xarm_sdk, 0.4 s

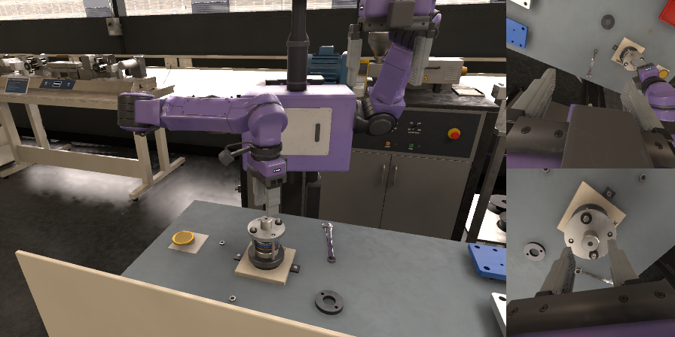R 419 -82 171, 0 0 -100, -86 -51 0, 46. L 489 121 465, 0 0 -100, 0 -100 0, 94. Base. Camera 1064 -57 557, -91 -7 -41, -7 100 -2
right.set_servo_cartesian([418.7, -82.1, 170.7, 180.0, -0.1, -59.4])
right.set_gripper_position(417)
left.set_servo_cartesian([489.5, 120.6, 465.3, -179.9, 0.0, 0.0])
left.set_gripper_position(850)
base.move(0.0, 0.0, 0.0)

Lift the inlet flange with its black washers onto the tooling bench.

right.set_servo_cartesian([419.8, -82.5, 142.8, 180.0, 0.0, -59.3])
right.set_gripper_position(421)
left.set_servo_cartesian([489.8, 120.7, 465.2, -179.9, 0.0, 0.1])
